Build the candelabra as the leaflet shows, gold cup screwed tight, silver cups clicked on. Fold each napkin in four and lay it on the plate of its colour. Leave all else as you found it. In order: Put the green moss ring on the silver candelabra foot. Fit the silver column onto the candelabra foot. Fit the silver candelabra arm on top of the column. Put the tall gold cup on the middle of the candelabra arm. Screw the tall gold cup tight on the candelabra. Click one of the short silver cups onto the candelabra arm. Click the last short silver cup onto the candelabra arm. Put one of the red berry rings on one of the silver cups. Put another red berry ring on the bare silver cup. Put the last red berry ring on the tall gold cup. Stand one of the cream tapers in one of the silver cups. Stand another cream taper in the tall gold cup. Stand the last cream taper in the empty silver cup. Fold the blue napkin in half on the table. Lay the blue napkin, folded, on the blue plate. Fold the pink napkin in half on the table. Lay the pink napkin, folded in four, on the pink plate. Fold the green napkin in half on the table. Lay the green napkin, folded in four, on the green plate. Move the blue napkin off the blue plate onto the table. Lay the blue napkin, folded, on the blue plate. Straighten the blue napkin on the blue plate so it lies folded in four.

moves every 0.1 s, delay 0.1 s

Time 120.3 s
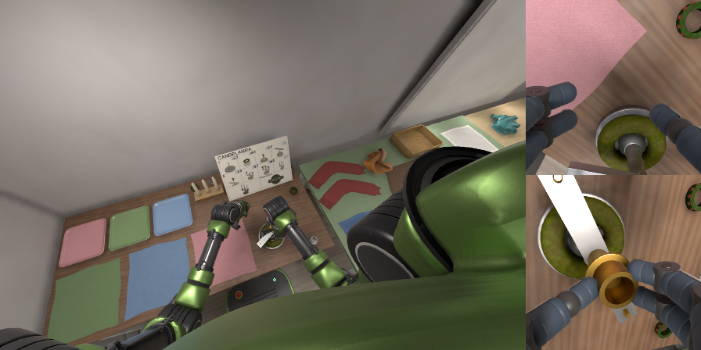C558 R513723320485595527450469581021t500481644i512519646m488520646e561654249 L474726330500600500552500585055t500537645i512464646m488465646e447656232 E480558

R499499499500530501500
R499499499500529500500
R499499499500529500500
R499499499500530500500
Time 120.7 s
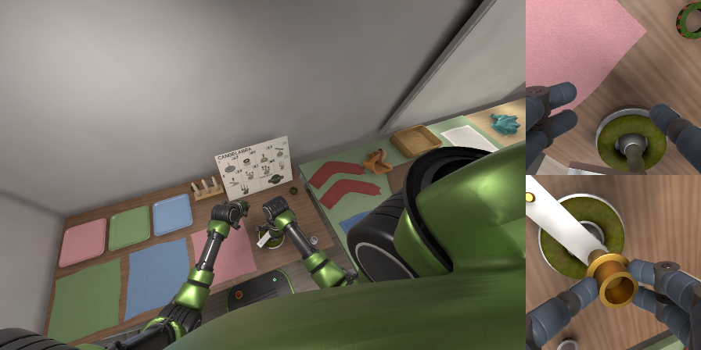C558 R512723320496595530483470594021t500481644i512519646m488520646e561654250 L474726330500600500552500585055t500537645i512464646m488465646e447656232 E480558

R499499499500530501500
R499499499501530501500
R499499499501530501500
R499499499501530500500
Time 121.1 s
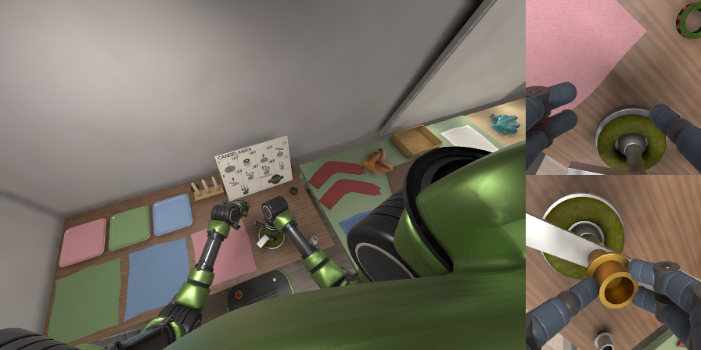C558 R512723320506595530515469594021t500481644i512519646m488520646e561654250 L474726330500600500552500585055t500537645i512464646m488465646e447656232 E480558

R499499500500530500500
R499499500500530501500
R499499500500530501500
R499499500501530501500
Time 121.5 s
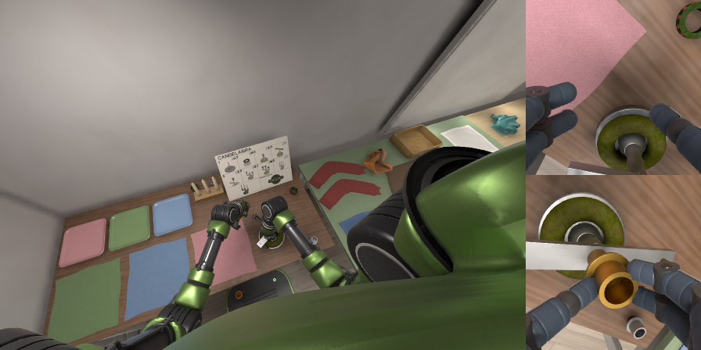C558 R512723320515595527542470585021t500481644i512519646m488520646e561654251 L474726330500600500552500585055t500537645i512464646m488465646e447656232 E480558

R499499500501529500500
R499499500501529500500
R499499500501530500500
R500499500501530500500
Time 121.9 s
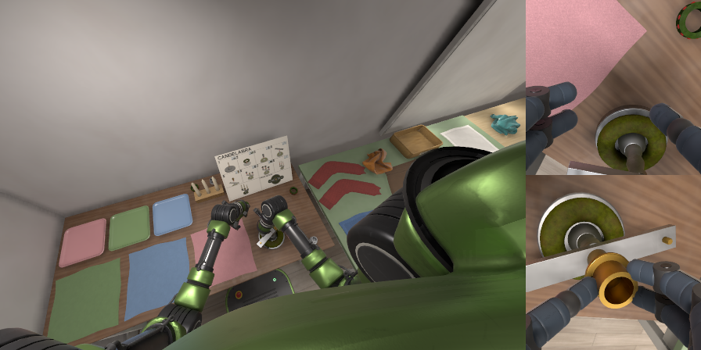C558 R511723321523595520571469564021t500481644i512518646m488520646e560654251 L474726330500600500552500585055t500537645i512464646m488465646e447656232 E480558

R500499500500530500500
R500499500500530500500
R500499500501530500500
R500499500501530500500
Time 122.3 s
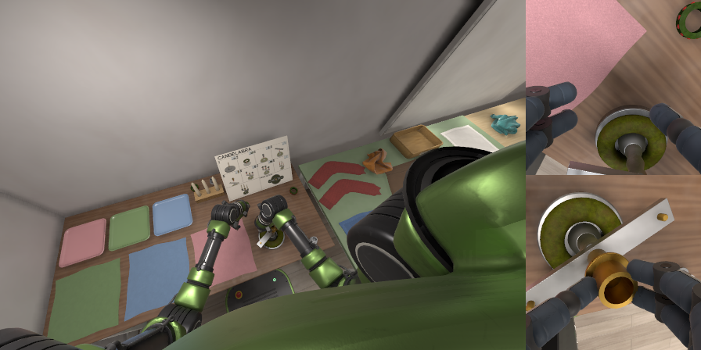C558 R511723321529595510588469537021t500481644i512518646m488520646e560654251 L474726330500600500552500585055t500537645i512464646m488465646e447656231 E480558

R500499500501529500500
R500499500501529500500
R500499500501530500500
R500499500500530500500
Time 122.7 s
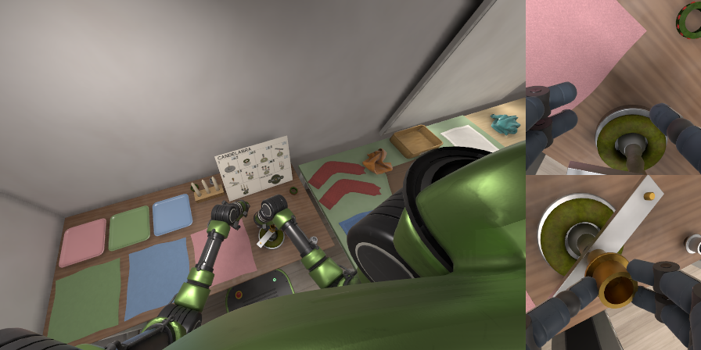C558 R511723321531595501595469506021t500481644i512519646m488520646e560654251 L474726330500600500552500585055t500537645i512464646m488465646e447656231 E480558

R500499501500530500500
R500499500500530500500
R500499500501530500500
R500499500501529499500
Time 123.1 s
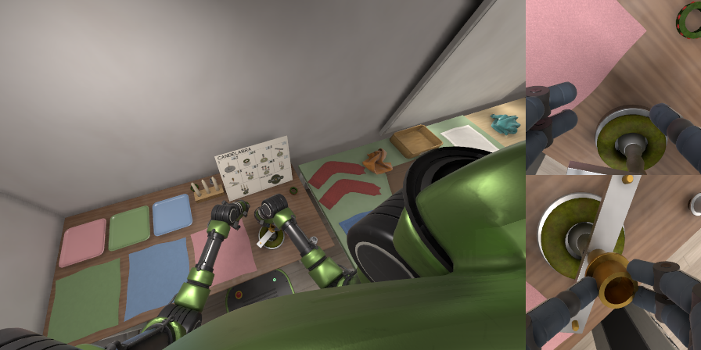C558 R511723321529595490591469474021t500481644i512519646m488520646e559654251 L474726330500600500552500585055t500537645i512464646m488465646e447656231 E480558

R500499500501528499500
R500499500500525500500
R500499500500521500500
R500498500500516500500t500519493i500483493m500481492
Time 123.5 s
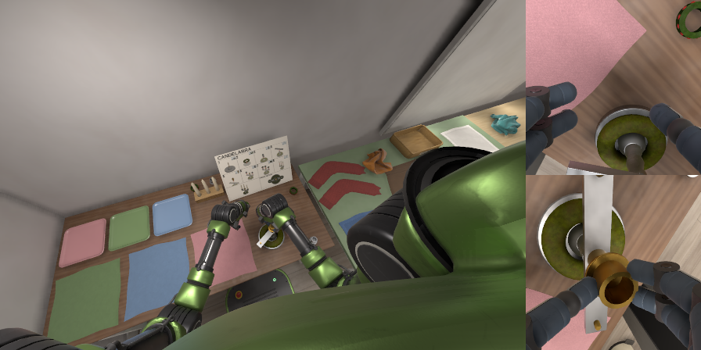C558 R511723322525595482579469447021t500481644i512519646m488520646e559654251 L474726330500600500552500585055t500537645i512464646m488465646e447656231 E480558

R500499499500510499500
R500499499501506499500
hold
R499499499500501500500
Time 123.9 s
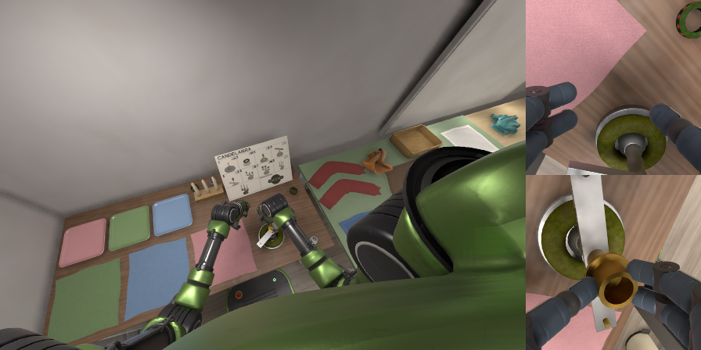C558 R511723322523595480572469438021t500481644i512518646m488520646e559654251 L474726330500600500552500585055t500537645i512464646m488465646e447656231 E480558

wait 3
Rt500510497i500491497m500490497
Rt500499500i500499500m500499500
Rt500498500i500501500m500501500
Rt500497500i500502500m500503500
Rt500497500i500503500m500503500
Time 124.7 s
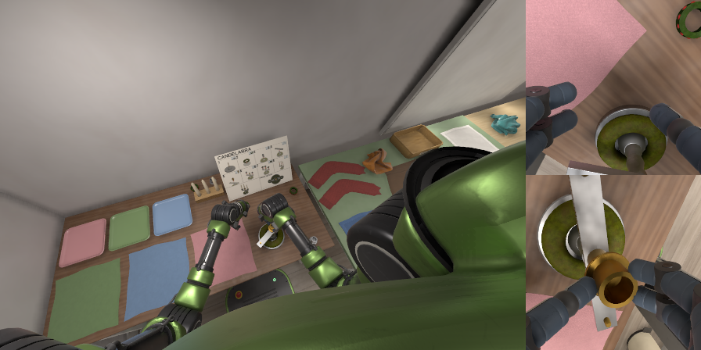C558 R511723322523595479572469438026t500478645i512521647m488521647e559654251 L474726330500600500552500585055t500537645i512464646m488465646e447656232 E480558

Rt500492500i500509500m500508500
Rt500492501i500510500m500508500
Rm500506500
Ri500503500
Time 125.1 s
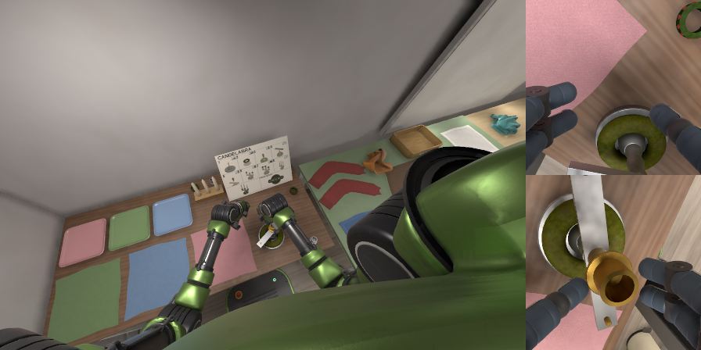C558 R511723322523595479572469438041t500471645i512529647m488529647e559654252 L474726330500600500552500585055t500537645i512464646m488465646e447656232 E480558

hold
Rt500499500
hold
R500499499500499500500
R500499499500496500500
R500499499500491500500
R499499498500485500500
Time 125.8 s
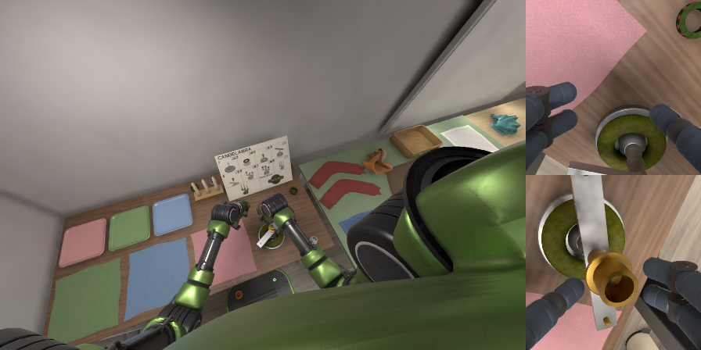C558 R511723322523595479572469438044t500469646i512531647m488530647e559654252 L474726330500600500552500585055t500537645i512464646m488465646e447656232 E480558

R499499498500478500500
R499499497500470500500
R499500497500464500500
R499500496500458500500
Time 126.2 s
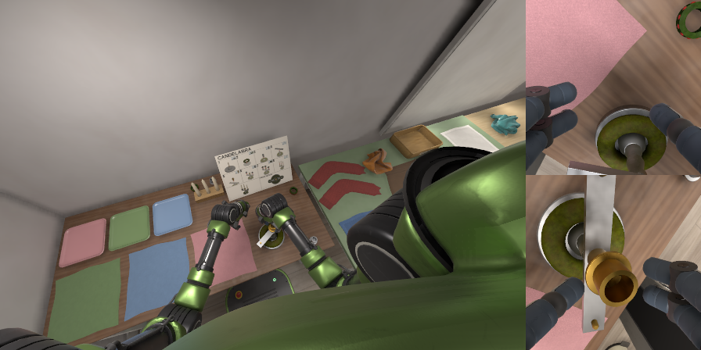C558 R511722322527595485584469456044t500469646i512531647m488530647e559654252 L474726330500600500552500585055t500537645i512464646m488465646e447656232 E480558

R499500496500455500500
R500499496500453501500
R500499496500453501500
R500499496500453501500
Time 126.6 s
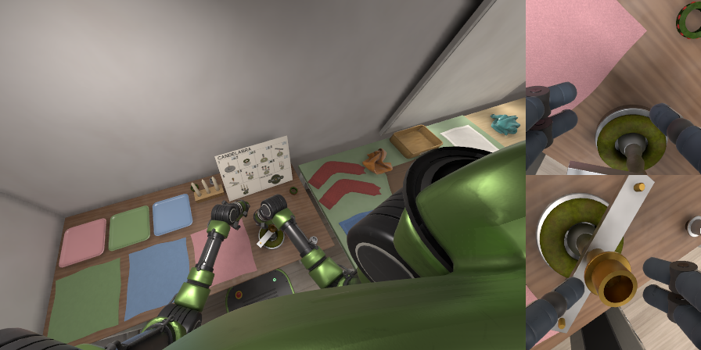C558 R511723321531595500595469501044t500469646i512531647m488530647e560654251 L474726330500600500552500585055t500537645i512464646m488465646e447656232 E480558

R500500496500453500500
R501500496500453500500
R501500497500453500500
R502499497499452500500
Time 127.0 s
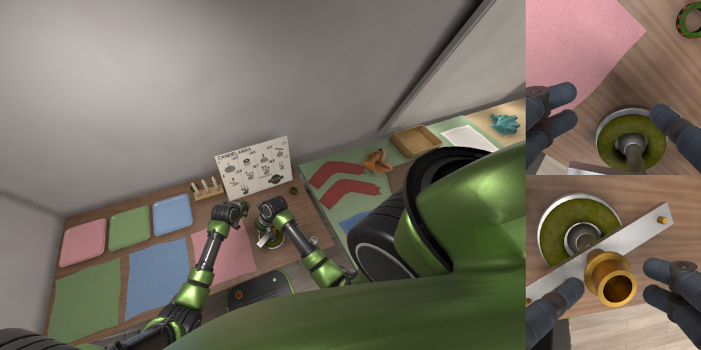C558 R511722321528595514584469544044t500469646i512531647m488530647e560654251 L474726330500600500552500585055t500537645i512464646m488465646e447656232 E480558

R502499497499452500500
R502499497500453500500
R502500497500453500500
R503500498500453500500
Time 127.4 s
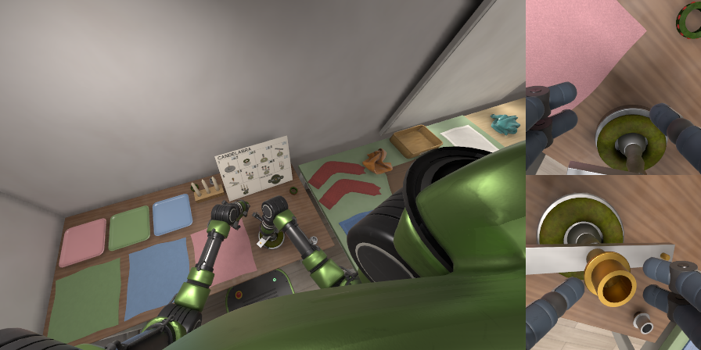C558 R511722320516595526550469581044t500469646i512531647m488530647e561654250 L474726330500600500552500585055t500537645i512464646m488465646e447656232 E480558

R503499498500453500500
R503499498500453500500
R502499499500453499500
R502499499500452499500
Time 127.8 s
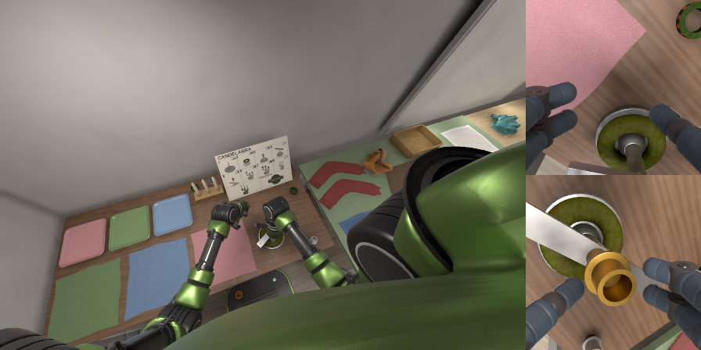C558 R512722320498595531495469595044t500469646i512531647m488530647e561654249 L474726330500600500552500585055t500537645i512464646m488465646e447656232 E480558

R503500500500452499500
R503500500500452500500
R503500500500453500500
R502499500500453499500
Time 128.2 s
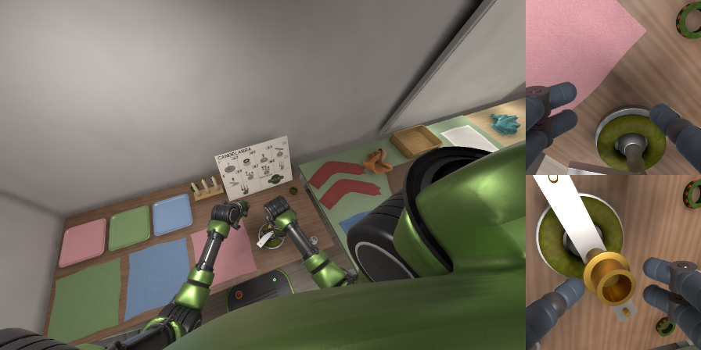C558 R512722321485595527452469582044t500469646i512531647m488530647e561653249 L474726330500600500552500585055t500537645i512464646m488465646e447656232 E480558

R502499501500453499500
R501499501500452499500
R501500501500452500500
R501499501500452500500
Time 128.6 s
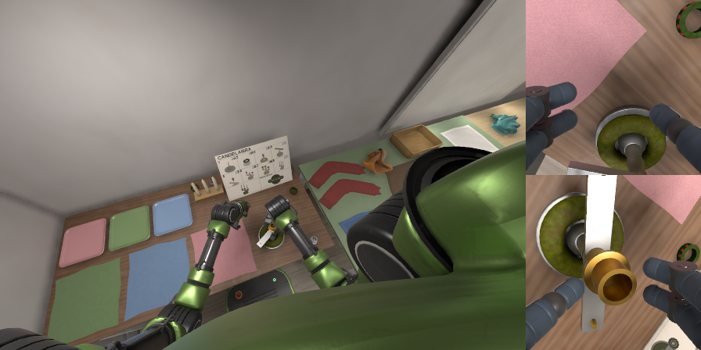C558 R513722321472595514414469541044t500469646i512531647m488530647e561654249 L474726330500600500552500585055t500537645i512464646m488465646e447656232 E480558

R501499501500453500500
R500499502501453499500
R500500502501453499500
R500500501501453499500
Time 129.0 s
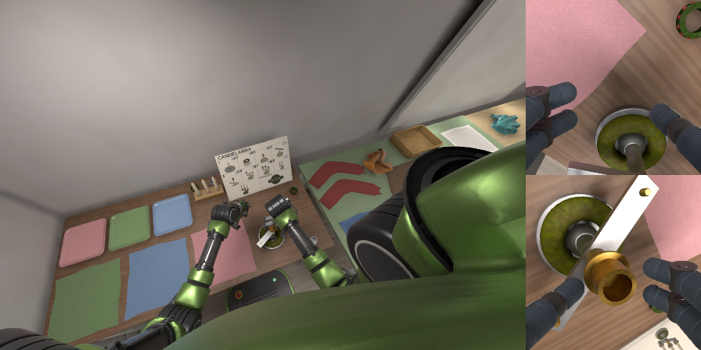C558 R513722321469595497406469491044t500469646i512531647m488530647e560654250 L474726330500600500552500585055t500537645i512464646m488465646e447656232 E480558

R500500501500453500500
R499499501500452500500
R499499501501452500500
R498499501501453500500
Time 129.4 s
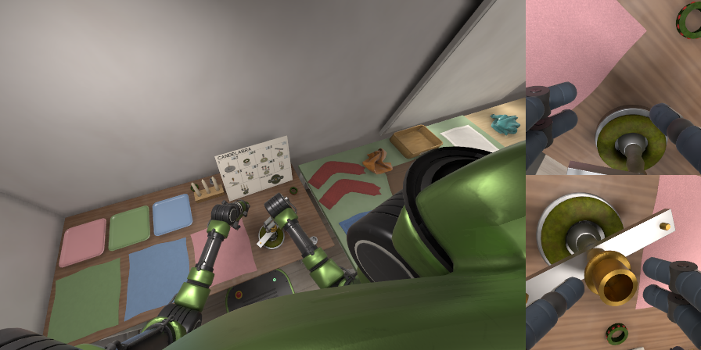C558 R513723322475595481424469444044t500469646i512531647m488530647e560654250 L474726330500600500552500585055t500537645i512464646m488465646e447656232 E480558

R498500500501453500500
R498500500501453500500
R498500500500454500500
R498499500500456500500
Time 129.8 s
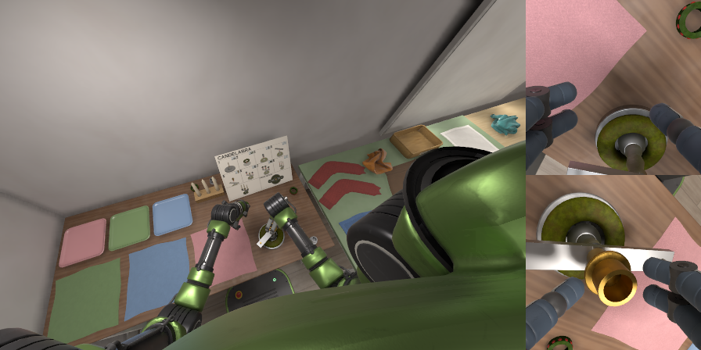C558 R512723322488595471464469412044t500469646i512531647m488530647e559654251 L474726330500600500552500585055t500537645i512464646m488465646e447656232 E480558

R498499500501461500500
R498499500501468501500
R498499500501475501500
R499499499500483500500
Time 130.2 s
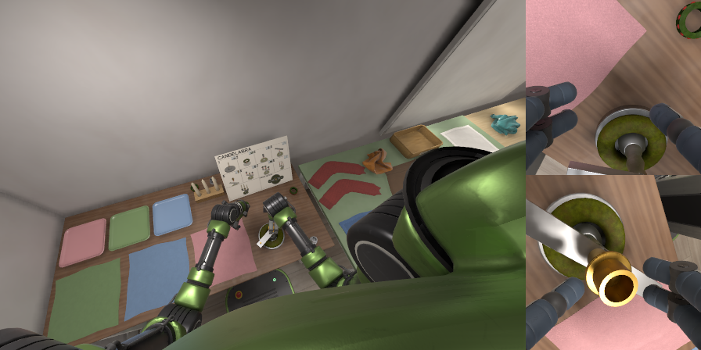C558 R512723322501595469502469405044t500469646i512531647m488530647e559654251 L474726330500600500552500585055t500537645i512464646m488465646e447656232 E480558

R499499499500489500500
hold
R500500499
hold
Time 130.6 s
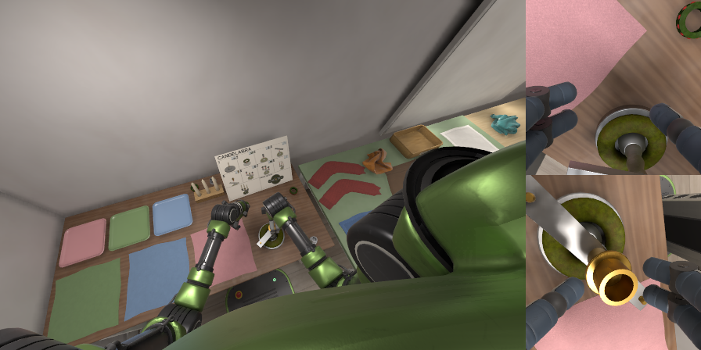C558 R512722322506595470521469407044t500469646i512531647m488530647e559654251 L474726330500600500552500585055t500537645i512464646m488465646e447656232 E480558

hold
hold
Rt500505500i500495500m500495500
R501500499
Rt500505500i500494500m500495500
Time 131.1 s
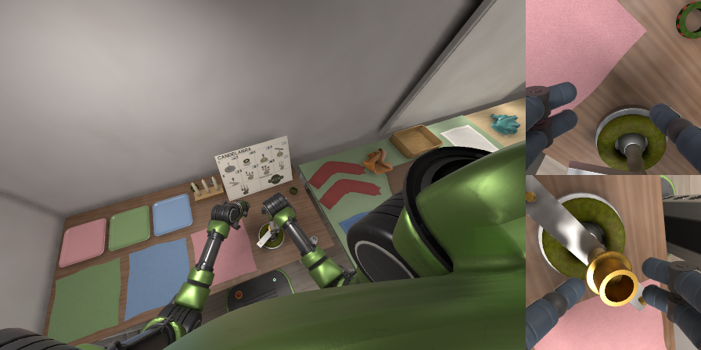C558 R512723322507595470522469407041t500471646i512529647m488528647e559654251 L474726330500600500552500585055t500537645i512464646m488465646e447656232 E480558

R501501498t500505500i500494500m500495500
Rt500505500i500494500m500495500
Rt500505500i500494500m500495500
Rt500505500i500494500m500495500
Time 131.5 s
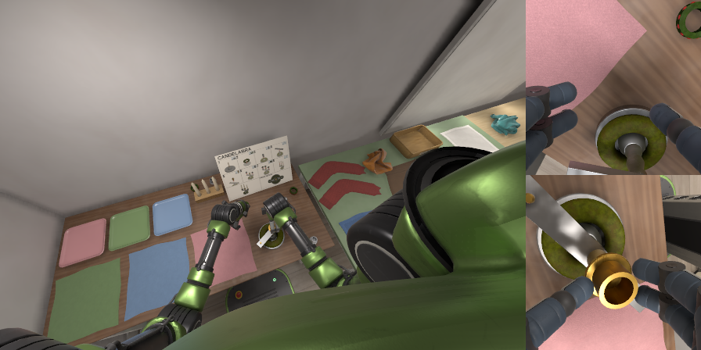C558 R512723322507595470522469407028t500477646i512522647m488522647e559654251 L474726330500600500552500585055t500537645i512464646m488465646e447656232 E480558

Rt500503500i500494500m500495500
Rt500505498i500496499m500497499
R500500499500501499500t500514495i500490496m500491497
Rt500522490i500484493m500484494
R500499499t500524489i500482492m500482493
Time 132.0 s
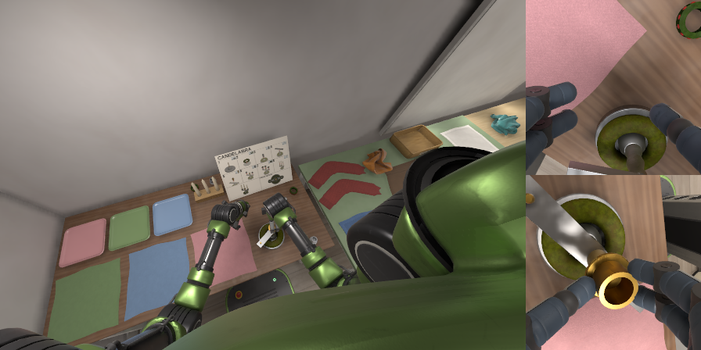C558 R512723322507595470521469407024t500478646i512519647m488520647e559654251 L474726330500600500552500585055t500537645i512464646m488465646e447656232 E480558

R500499499500500500500t500524489i500481492
Rt500521491m500482493
R500499499500501500500
R500499499500502500500
R500499499500506500500
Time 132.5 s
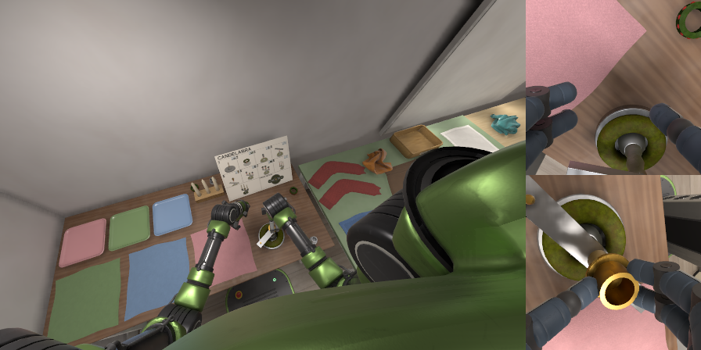C558 R512723322507595470520469407021t500482644i512519647m488520646e559654251 L474726330500600500552500585055t500537645i512464646m488465646e447656232 E480558

R500499499500510500500
R501499499500515500500
R501499499500519500500
R501499499500522500500
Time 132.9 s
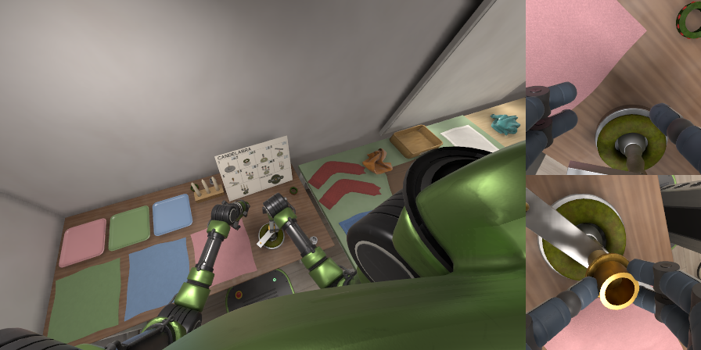C558 R512723322503595470509469405021t500482644i512519647m488520646e559654251 L474726330500600500552500585055t500537645i512464646m488465646e447656232 E480558

R502499499500525500500
R502499499500526500500
R502499499500526500500
R502499499500526500500
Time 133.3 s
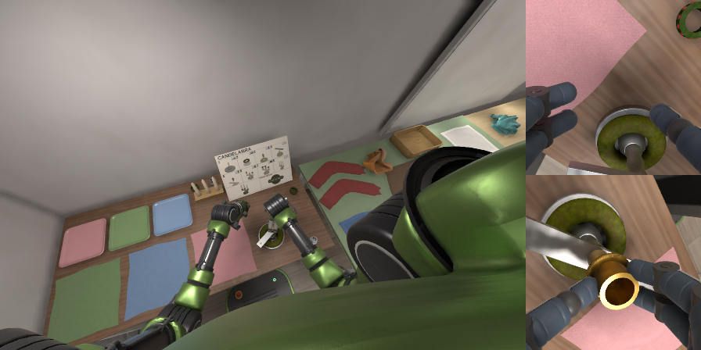C558 R512723322494595470483470406021t500482644i512519646m488520646e559654251 L474726330500600500552500585055t500537645i512464646m488465646e447656232 E480558

R502499499499526500500
R502499498499527500500
R501499498499526499500
R501499498500526499500
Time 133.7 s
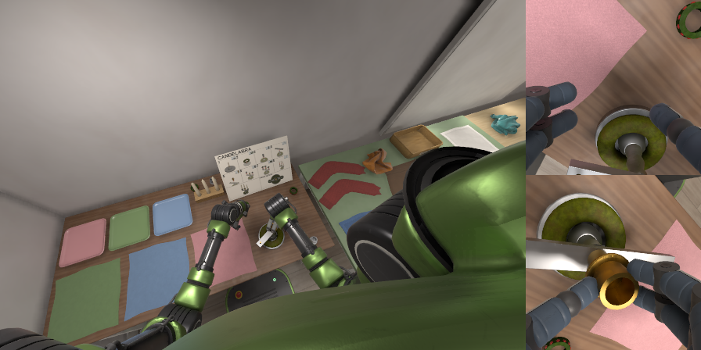C558 R513723322485595473456469416021t500482644i512519646m488520646e560654250 L474726330500600500552500585055t500537645i512464646m488465646e447656232 E480558

R501499498500526500500
R502499498500527500500
R502499498500527500500
R501499498500526500500
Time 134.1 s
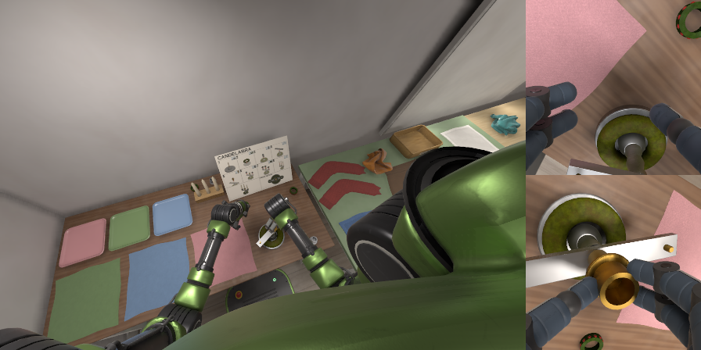C558 R513723322478595478433469432021t500482644i512519646m488520646e560654250 L474726330500600500552500585055t500537645i512464646m488465646e447656232 E480558

R501499498499526500500t500520492i500481492m500481492
R501499498499526500500
R501499498499527500500
R501499498500527500500
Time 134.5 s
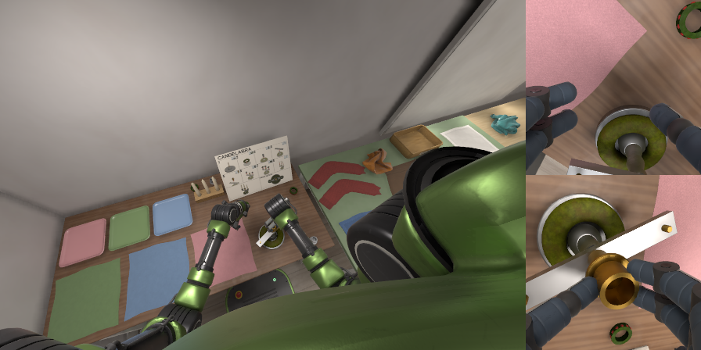C558 R513723322473595485416469455021t500482644i512519646m488520646e560654250 L474726330500600500552500585055t500537645i512464646m488465646e447656232 E480558

R501499498500527500500
R501499498500526500500
R501499498499526500500
R501499498499527500500
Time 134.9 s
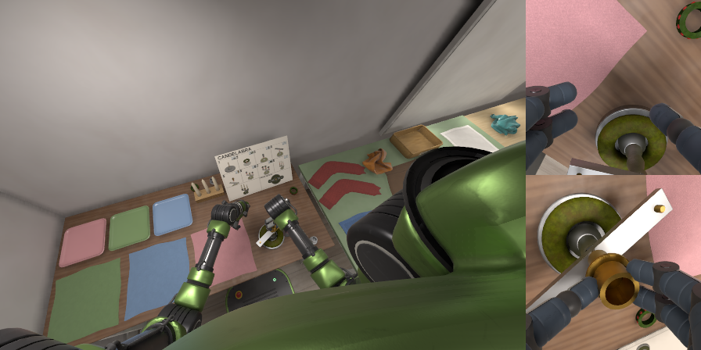C558 R513723321470595493407470478020t500482644i512518646m488520646e560654250 L474726330500600500552500585055t500537645i512464646m488465646e447656232 E480558

R501499498500527500500
R500499498500527501500
R500499498500527501500
R500499498499527501500
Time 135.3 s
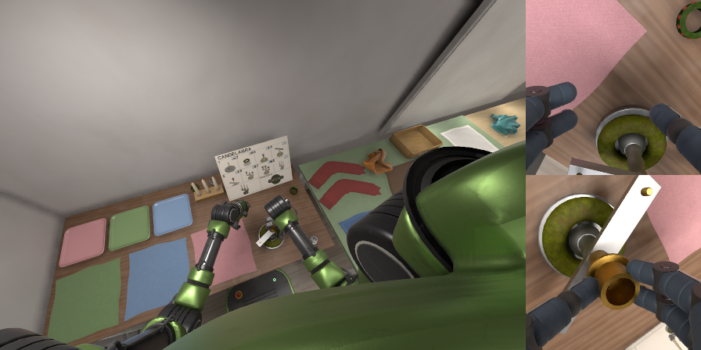C558 R513723321470595503405470509021t500482644i512518646m488521646e561654249 L474726330500600500552500585055t500537645i512464646m488465646e447656232 E480558

R500499499500527501500
R500499500500528500500t500518493i500483494m500477491 L500500499
R501499500500528500500
R501499500500527501500i500485494m500475490
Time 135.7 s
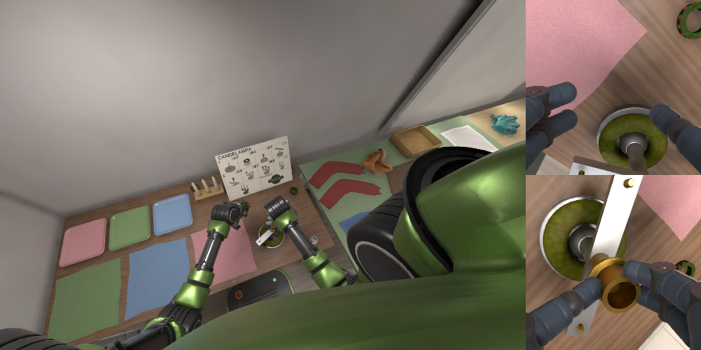C558 R513723321472595512412470537019t500483644i512515646m488523647e561654250 L474726330500600500552500585055t500537645i512464646m488465646e447656232 E480558

R502499499500526501500
R502499498500525501500i500487495m500473489
R502499498500522501500
R503499498500517500500t500515494i500491496m500471488
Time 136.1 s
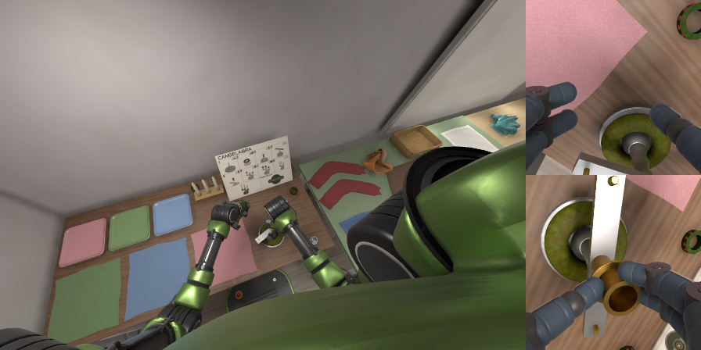C558 R513723321476595520426469560015t500486643i512511644m488525648e561654249 L474726330500600500552500585055t500537645i512464646m488465646e447656232 E480558

R503500497499512500500t500513495i500495498m500470487
R503499497499508500500i500501500
hold
R502499496i500502501m500469487
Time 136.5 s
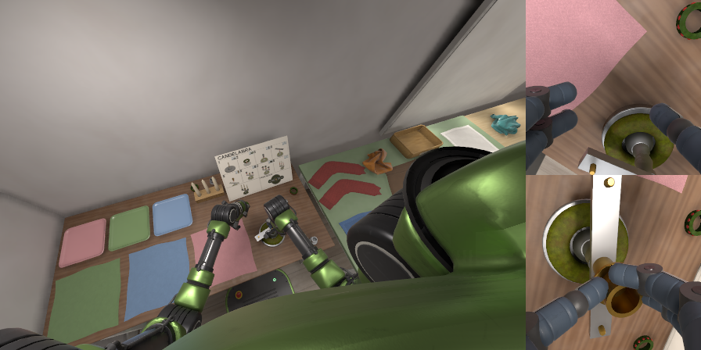C558 R513723321479595522434470569011t500488643i512506642m488526648e561654249 L474726330500600500552500585055t500537645i512464646m488465646e447656231 E480558

Rt500510496
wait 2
Rt500505498m500483495
Rt500501500i500500499m500500501
Rt500498500i500502500m500501500
